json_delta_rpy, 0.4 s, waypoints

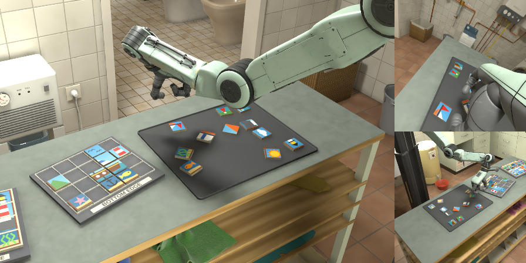R 690 -208 136, 12 -7 -99, -57 -82 -1, 30, tips 22 22 129, 22 90 131, 8 52 90, -13 48 79. Base. Camera -22 860 891, 41 -71 -57, -85 -52 4

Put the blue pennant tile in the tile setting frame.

{"arm": {"position": {"x": -3.1, "y": -28.4, "z": 11.2}, "rotation": {"roll": 0.2, "pitch": 0.7, "yaw": -3.1}, "thumb": {"thumb_x": -0.1, "thumb_y": -0.1, "thumb_z": 0.0}, "index": {"index_x": 0.1, "index_y": -0.6, "index_z": 0.0}, "middle": {"middle_x": 0.0, "middle_y": 0.5, "middle_z": -0.2}, "ring": {"ring_x": 0.0, "ring_y": 0.0, "ring_z": -0.5}}}
